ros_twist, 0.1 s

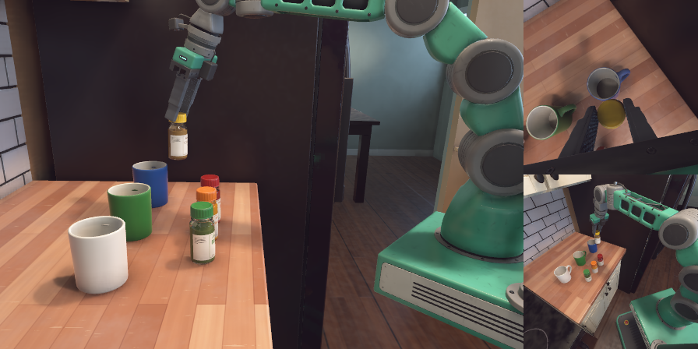R 644 275 1131, 35 16 -92, 43 -90 0, 38. Camera -81 787 1257, 64 -71 -29, -74 -68 3

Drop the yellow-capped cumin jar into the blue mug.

twist: {linear: {x: 0.127, y: 0.090, z: -0.014}, angular: {x: 0.01, y: -0.08, z: 0.02}}
gripper: {position: 0.028}
